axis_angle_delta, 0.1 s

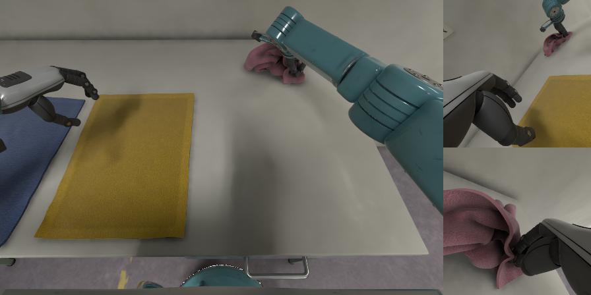R 739 -228 827, 7 -8 -99, 64 -76 11, 0, tips 14 56 118, 21 47 122, 4 53 124. L 480 288 938, 31 -14 -94, -85 40 -34, 50, tips 15 -15 124, 21 -79 125, 4 -80 126. Base. Head 0 57. Camera 179 0 1252, 54 0 -84, 0 -100 0

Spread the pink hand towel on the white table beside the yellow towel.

right position: -0.3 0.1 1.3; rotation: -0.39 -0.53 0.76 0.6; thumb: 0.4 1.3 -0.7; index: -0.2 -1.2 -0.6; middle: 0.1 -0.8 -0.4
left position: 0.0 0.0 0.0; gripper: 5.0; thumb: 0.0 0.0 0.0; index: 0.0 0.0 0.0; middle: 0.0 0.0 0.0
base: 0.0 0.0 0.0
